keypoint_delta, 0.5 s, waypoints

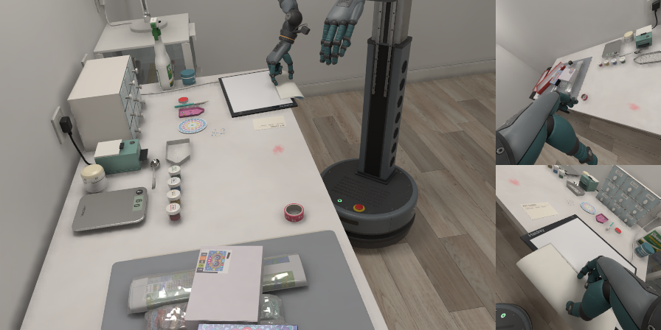R 75 692 1525, 18 98 -7, -89 13 -44, 31, tips 15 16 125, 15 80 125, 6 43 74, -10 40 66, -21 39 60. L 188 410 1050, 0 100 0, 62 0 79, 96, tips 15 12 123, 21 -106 124, 4 -106 125, -13 -107 122, -28 -104 102. Camera 1459, -5 58 82, 100 9 0

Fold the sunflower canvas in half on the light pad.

R543514513429517483416480476t500497500i500508500m500500500r500500499l499500499 L500500500
